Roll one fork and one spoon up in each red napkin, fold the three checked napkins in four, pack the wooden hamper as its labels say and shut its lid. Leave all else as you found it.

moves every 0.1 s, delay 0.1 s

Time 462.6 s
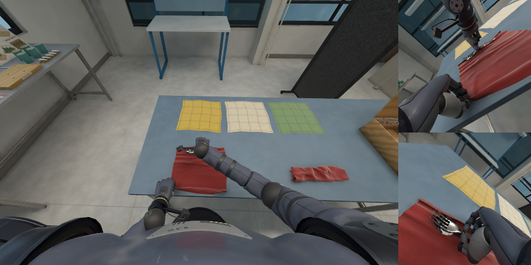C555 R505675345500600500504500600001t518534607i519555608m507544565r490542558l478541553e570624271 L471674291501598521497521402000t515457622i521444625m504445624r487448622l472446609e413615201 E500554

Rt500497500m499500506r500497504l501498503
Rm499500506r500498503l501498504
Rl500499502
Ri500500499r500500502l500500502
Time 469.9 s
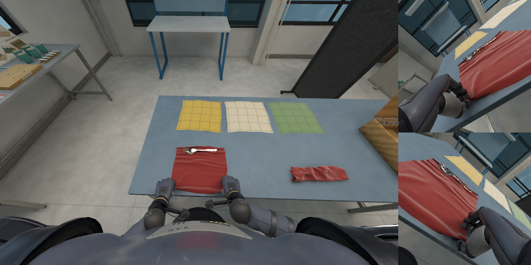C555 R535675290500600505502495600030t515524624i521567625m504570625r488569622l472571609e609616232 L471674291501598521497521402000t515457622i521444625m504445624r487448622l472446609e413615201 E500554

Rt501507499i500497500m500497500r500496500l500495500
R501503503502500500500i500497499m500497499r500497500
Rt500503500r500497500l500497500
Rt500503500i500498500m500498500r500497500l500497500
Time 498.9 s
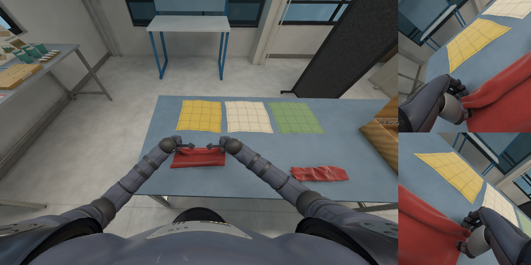C555 R538673344500600496502504600033t515523624i521571625m504571625r487572622l472573609e595620263 L475673345500600496497496400031t515476625i521430626m504430626r488429622l472427610e423625260 E500554

R502491498501500500500t500496500i500503500m500503500r500503500l500503500 L498491498501500500500t500502500i500498500m500498500r500498500l500498500
R502488498502500500500t500495500i500504500m500504500r500504500l500504500 L497488498502500500500t500506500i500495500m500494500r500494500l500495500
R502487496502500500500i500502500m500502500 L498487496502500500500
R501488494502500500500 L499487494502500500500
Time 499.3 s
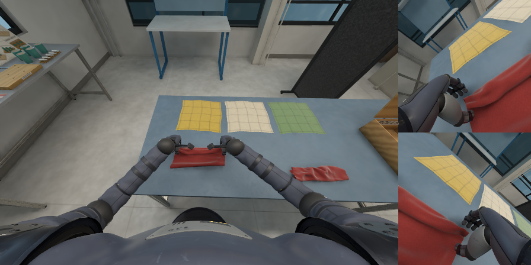C555 R539669343500600498502502600046t515516624i521577625m504577625r487578622l472580609e596619262 L475669344500600498497498400044t515482625i521424626m504424626r488423622l472422609e421625259 E500554

R501489493502500500500t501500500i499500500m500500501 L499489493502500500500t500500499m500500499r500500499
R500491490502500500500t500501500i500499500m500499500 L500491491502500500500t500499500m500501500r500501500
R499492488i500500501m500499500r500498500l500498500 L500492488t500498500i500501500r500502500l501502500
R499493485501500500500t500505500i500498500 L500494485501500500500t500494500i500503500m500501500
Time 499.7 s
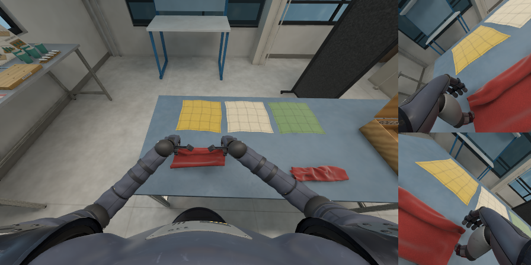C555 R539664339500600501502499600047t515516624i521578625m504578625r487579622l472581609e599619259 L474664341500600501497501400048t515484624i521422626m504422625r488421622l472419609e420625256 E500554

R499495485501500500500t500502500m500498500r500498500 L500495484501500500500t500498500m500503500r500502500l500502500
R499497485501500500500t500504500i500497500l500499500 L501497485501500500500t500496499i500503499l500501500
R499498487t500499500i500499500 L501498488t500501500i500500499
R499500492t500499500 L501500492i500499500
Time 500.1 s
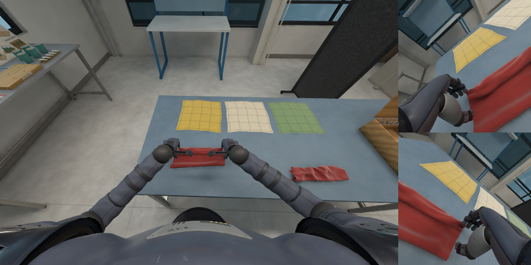C555 R539662333500600503503497600042t515519624i521576626m504576625r487577622l472579609e600619255 L474662335500600503498503400040t515480624i521425625m504424625r488423622l472421609e418626251 E500554

hold
hold
hold
hold
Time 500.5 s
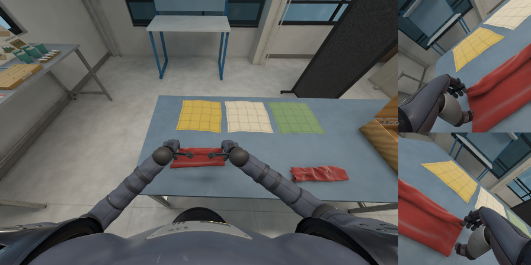C555 R539662332500600503503497600043t515518624i521575625m504576625r487577622l472579609e601619254 L474662333500600503497503400042t515481624i521424625m504425625r488424622l472422609e417626250 E500554

R498501495501500500500t500503500i500498500m500497500r500497500l500497500e501499498 L499501493501500500500t500498500i500503500m500502500r500502500l500502500
R495503490t500504500m500499500r500494500l500494500e501501494 L498502486t500496500i500502500r500505500l500506500
R494506486502500500500t500502500i500497500m500497500r500497500l500498500e499503491 L498504481501500500500t500497500i500503500m500503500r500503500l500503500e491498485
R493507485t500501500i500499500m500499500r500495500l500495500 L497506480502500500500i500501500m500501500r500505500l500505500
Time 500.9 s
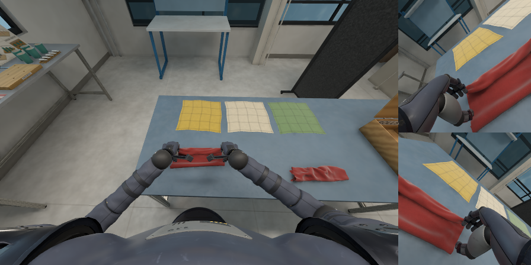C555 R537663329500600504503496600039t515520624i521574625m504574625r487573622l472574609e601620253 L474663329500600504497504400038t515479624i521426625m504426625r488427622l472425609e416626247 E500554

R494509486502500500500t500505499i500497499m500498499 L497508481t501494499i500504500m500502500r500504500
R494511487t500504500i500495500m500495500r500496500l501496500 L498511483501500500500t500496500i500505500m500505500r500504500l500504500
R496512491502500500500 L498512487502500500500t500496500i500505500m500505500
R497513494t500502501i500497501m500496501 L499513490t500499500i500501500m500501500
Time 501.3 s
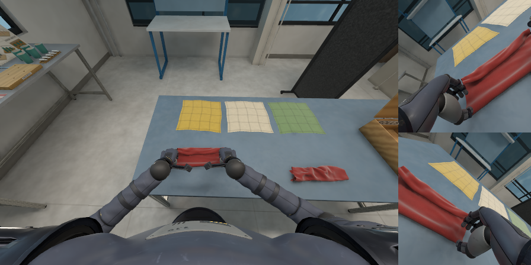C555 R535667323500600507503493600031t515524624i521569625m504570625r488568622l472570610e600621248 L473667322500600507498507400029t515475624i521431625m504431626r488432622l472430609e413625239 E500554

R499514497t500502500i500499500m500499500 L500514495501500500500t500494499i500503499m500502499r500501500
R500514499t500507499i500496499m500498499 L500514498t500499500i500501500m500501500
R500512500t500501500i500499500m500499500 L500514500t500496499i500503499m500502499
R500510500 L500512500t500502500i500498500m500499500
